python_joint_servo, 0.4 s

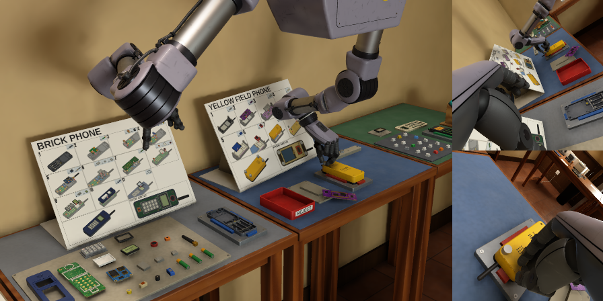R joints 7 0 64 -13 -105 160, 304 -334 57, 0 0 -100, -93 -35 0, 7, tips 15 33 124, 21 55 126, 5 57 125, -11 40 66, -27 38 59. L joints -18 53 125 90 -68 -58, 320 281 293, 0 -17 -98, -18 97 -17, 96, tips 15 12 123, 26 -105 124, 5 -106 125, -16 -106 122, -40 -102 103. Torso joints 736. Base. Camera -834 987 767, 73 -58 -36, -63 -78 -3
right.servo_j([0.117, -0.003, 1.116, -0.225, -1.841, 2.788])
right.gripper.move(0.007)
right.move_thumb(0.015, 0.033, 0.124)
right.move_index(0.021, 0.055, 0.126)
right.move_middle(0.005, 0.057, 0.125)
right.move_ring(-0.011, 0.040, 0.066)
right.move_little(-0.027, 0.038, 0.059)
left.servo_j([-0.309, 0.928, 2.180, 1.563, -1.192, -1.016])
left.gripper.move(0.096)
left.move_thumb(0.015, 0.012, 0.123)
left.move_index(0.026, -0.105, 0.124)
left.move_middle(0.005, -0.106, 0.125)
left.move_ring(-0.016, -0.106, 0.122)
left.move_little(-0.040, -0.102, 0.103)
torso.move(0.736)
base.move(0.000, 0.000, 0.000)

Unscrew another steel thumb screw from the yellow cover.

right.servo_j([0.001, -0.072, 1.201, -0.548, -1.655, 2.357])
right.gripper.move(0.000)
right.move_thumb(0.016, 0.044, 0.122)
right.move_index(0.021, 0.051, 0.124)
right.move_middle(0.005, 0.051, 0.123)
right.move_ring(-0.011, 0.040, 0.061)
right.move_little(-0.027, 0.038, 0.055)
left.servo_j([-0.310, 0.929, 2.180, 1.563, -1.191, -1.016])
